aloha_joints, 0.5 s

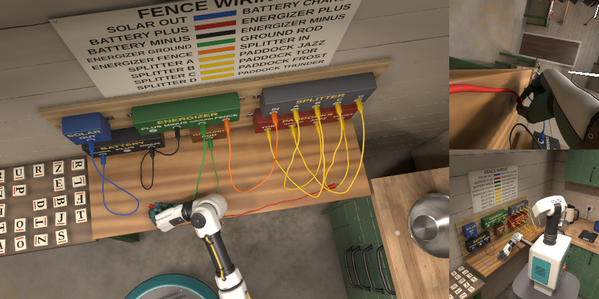R joints 9 27 102 87 -82 -133, 468 -175 17, 69 47 -55, -57 82 0, 3, tips 15 35 123, 16 60 125, 6 45 63, -10 43 56, -22 42 50. Torso joints 428. Base. Camera 244 -340 1293, 26 -8 -96, -29 -96 0
[0.151, 0.466, 1.781, 1.517, -1.434, -2.317, 0.03, 0.015, 0.035, 0.123, 0.016, 0.060, 0.125, 0.006, 0.045, 0.063, -0.010, 0.043, 0.056, -0.022, 0.042, 0.050, 0.428, 0.000, 0.000, 0.000]

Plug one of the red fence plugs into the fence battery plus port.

[0.183, 0.350, 1.767, 1.405, -1.472, -2.304, 0.00, 0.015, 0.041, 0.123, 0.017, 0.054, 0.124, 0.006, 0.045, 0.063, -0.010, 0.044, 0.056, -0.022, 0.042, 0.050, 0.428, 0.000, 0.000, 0.000]
